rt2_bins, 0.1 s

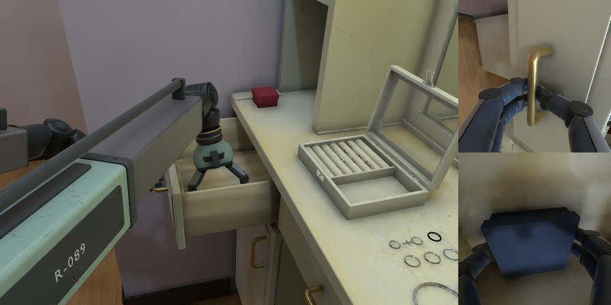R 678 -32 708, -11 -28 -95, 71 -69 12, 94, tips 0 -57 145, 12 53 147, -12 54 147. L 636 126 735, 57 -58 -58, 41 -42 81, 0, tips 0 3 143, 12 -3 145, -12 -3 145. Camera 99 -402 1287, 72 44 -54, 52 -85 0

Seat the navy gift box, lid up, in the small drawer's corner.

0 128 128 128 128 128 128 57 128 128 128 128 128 128 128 128 128 128 128 128 128 128 128 255 128 128 128 128 128 128 128 128 128
